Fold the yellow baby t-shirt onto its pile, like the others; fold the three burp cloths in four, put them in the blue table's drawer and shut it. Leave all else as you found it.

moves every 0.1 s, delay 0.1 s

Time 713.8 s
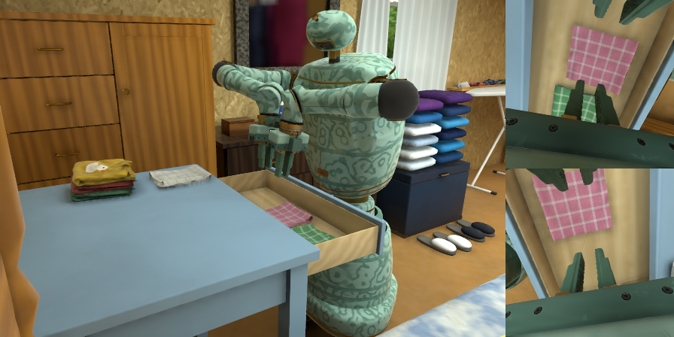C517 R506586534493598484414486450015e473518603 L519586513483598502586514550018e578525460

R476491504 L475491506499500501500
R470489506499500501500 L470489507
R467489506 L466488507499500502500
R466490506499500501500 L466489507499500503500
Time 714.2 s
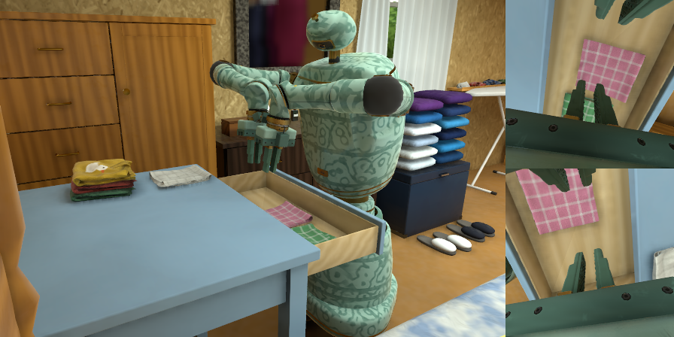C517 R495582536492598483415484451015e470517611 L507582515482598501586515549015e568523464

R466492506499500502497 L466491508
R466493507 L466493508499500502500
R466495507 L465495508499500502500
R467496507499500502500 L465496507499500502497
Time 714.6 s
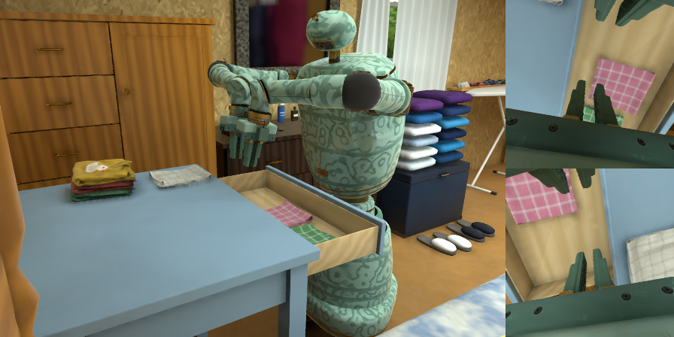C517 R482579539490598482415482451012e468518616 L494579518480598500585518549015e560522469

R466498507 L465498507499500502500
R466499507 L466499508499500503500
R466500507499500501500 L466500508
R466501507499501502500 L466501507499500502500
